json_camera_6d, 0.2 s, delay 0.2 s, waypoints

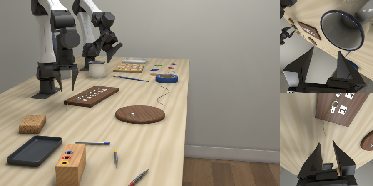R -272 -17 1429, 4 100 4, 99 -4 13, 38. L -187 -180 1935, 18 78 -59, 63 37 68, 75. Camera 432, 1 -97 -26
{"right": {"position": [-0.272, -0.017, 1.429], "rotation": [-0.135, -0.038, 0.990, 0.990, -0.043, 0.134], "gripper": 0.038}, "left": {"position": [-0.187, -0.180, 1.935], "rotation": [-0.755, 0.496, 0.429, 0.631, 0.371, 0.681], "gripper": 0.075}}

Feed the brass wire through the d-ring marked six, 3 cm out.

{"right": {"position": [-0.257, -0.068, 1.392], "rotation": [-0.277, 0.297, 0.914, 0.939, -0.118, 0.323], "gripper": 0.042}, "left": {"position": [-0.187, -0.179, 1.935], "rotation": [-0.755, 0.496, 0.430, 0.632, 0.371, 0.681], "gripper": 0.075}}
